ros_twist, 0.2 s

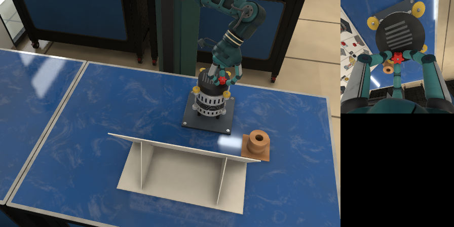R 55 558 211, 0 0 -100, -100 7 0, 29, tips 0 -23 152, 21 12 152, -18 11 152. Base. Camera 614 1116 981, -33 -53 -78, -84 54 -1

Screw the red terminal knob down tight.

twist: {linear: {x: -0.001, y: -0.002, z: -0.002}, angular: {x: 0.00, y: -0.04, z: 0.66}}
gripper: {position: 0.035}
thumb: {thumb_x: 0.000, thumb_y: -0.009, thumb_z: 0.000}
index: {index_x: 0.007, index_y: 0.004, index_z: 0.000}
middle: {middle_x: -0.005, middle_y: 0.004, middle_z: 0.000}
cmd_vel: {linear: {x: 0.000, y: 0.000}, angular: {z: 0.00}}
